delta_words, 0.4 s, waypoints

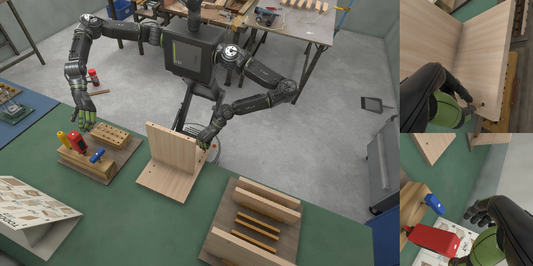R -455 713 615, -41 73 -54, 84 8 -53, 68, tips 15 5 125, 21 88 125, 4 88 125, -13 89 121, -28 90 109. L 78 919 663, 9 96 -25, 94 0 35, 0, tips 15 -36 124, 16 -55 126, 7 -44 67, -10 -41 59, -21 -40 54. Base. Camera 1778, 4 77 64, 100 -6 0

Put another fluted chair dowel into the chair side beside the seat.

R right 0 close 1t501499500i500500500m500500500r500500500l500501500 L left 2 down 1t501495499i500505499m500500500r500500500l500499499 B500500500
